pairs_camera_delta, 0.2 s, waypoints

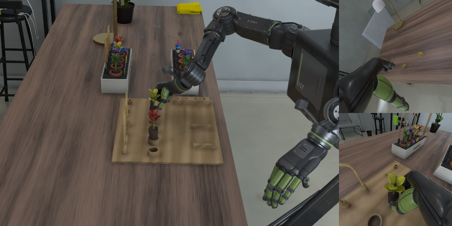R -57 -21 1958, -48 85 23, -38 -44 81, 16, tips 15 25 124, 15 68 125, 7 44 67, -10 40 59, -21 40 54. L 279 184 1224, -3 87 49, 87 -21 44, 96, tips 15 12 123, 21 -106 124, 4 -106 125, -13 -107 122, -28 -104 102. Base. Camera 1008, 3 -87 -49

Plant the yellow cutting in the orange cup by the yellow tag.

R: position x=+1 y=-11 z=-7 grip=-15 thumb thumb_x=+1 thumb_y=+8 thumb_z=-2 index index_x=+1 index_y=-7 index_z=-1 middle middle_x=+0 middle_y=+0 middle_z=-2 ring ring_x=+0 ring_y=+1 ring_z=-1 little little_x=+0 little_y=+0 little_z=-1 | L: rotation rx=-0.1 ry=+0.0 rz=+0.1
